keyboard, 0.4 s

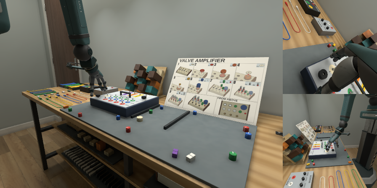R -240 172 791, 1 100 3, 24 -3 97, 96, tips 15 -12 123, 21 106 124, 4 105 126. Base. Camera 266, 0 23 97, 100 1 0

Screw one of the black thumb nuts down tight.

> d2 r11 s1 k1 q3 l2 x17 thumb 0 14 1 index 0 -14 1 middle 0 -13 0
